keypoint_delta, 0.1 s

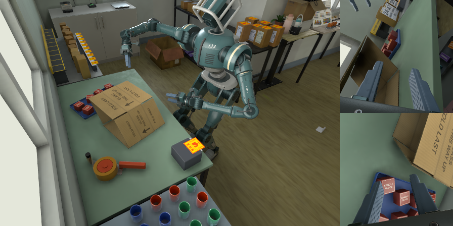R -275 669 1245, 8 77 -63, -6 -63 -78, 40. L 4 799 1058, -88 12 46, 23 95 19, 40. Base. Camera 880, 1 66 75, 100 -1 0

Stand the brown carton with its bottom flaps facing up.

R509511504501489478484483487 L501503504490488490495489482 B500500500
